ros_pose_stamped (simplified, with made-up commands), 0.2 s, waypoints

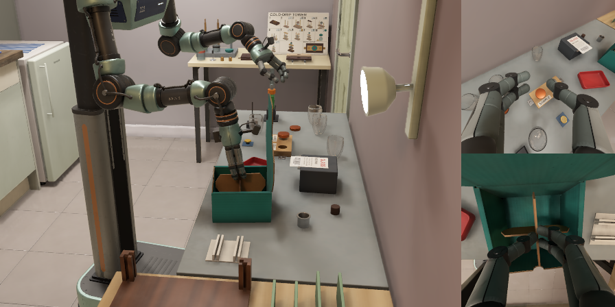R 507 -319 910, 21 -2 -98, 27 -96 8, 0, tips 0 -9 144, 12 5 146, -12 5 146. L 503 220 1040, 69 -37 -62, -47 -88 0, 26, tips 0 22 145, 12 -21 147, -12 -21 147. Base. Camera 862 -1544 1521, -27 88 -40, 96 29 -1
right_pose: {position: {x: 0.5066, y: -0.3194, z: 0.9095}, orientation: {x: 0.985, y: 0.138, z: 0.103, w: 0.026}}
right_gripper: {position: 0.0000}
right_thumb: {thumb_x: 0.0000, thumb_y: -0.0086, thumb_z: 0.1441}
right_index: {index_x: 0.0115, index_y: 0.0053, index_z: 0.1460}
right_middle: {middle_x: -0.0115, middle_y: 0.0054, middle_z: 0.1459}
left_pose: {position: {x: 0.5028, y: 0.2200, z: 1.0400}, orientation: {x: 0.873, y: -0.219, z: 0.423, w: 0.106}}
left_gripper: {position: 0.0259}
left_thumb: {thumb_x: 0.0000, thumb_y: 0.0220, thumb_z: 0.1451}
left_index: {index_x: 0.0115, index_y: -0.0210, index_z: 0.1467}
left_middle: {middle_x: -0.0115, middle_y: -0.0210, middle_z: 0.1466}
base: {forward: 0.0000, left: 0.0000, turn_left: 0.000}

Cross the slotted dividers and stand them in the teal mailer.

right_pose: {position: {x: 0.5047, y: -0.3204, z: 0.8921}, orientation: {x: 0.985, y: 0.138, z: 0.104, w: 0.027}}
right_thumb: {thumb_x: 0.0000, thumb_y: 0.0120, thumb_z: 0.1326}
right_index: {index_x: 0.0115, index_y: -0.0130, index_z: 0.1365}
right_middle: {middle_x: -0.0115, middle_y: -0.0128, middle_z: 0.1365}
left_pose: {position: {x: 0.5028, y: 0.2199, z: 1.0399}, orientation: {x: 0.873, y: -0.219, z: 0.423, w: 0.106}}
left_gripper: {position: 0.0261}
left_thumb: {thumb_x: 0.0000, thumb_y: 0.0221, thumb_z: 0.1451}
left_index: {index_x: 0.0115, index_y: -0.0203, index_z: 0.1466}
left_middle: {middle_x: -0.0115, middle_y: -0.0206, middle_z: 0.1465}
base: {forward: 0.0000, left: -0.0001, turn_left: 0.000}
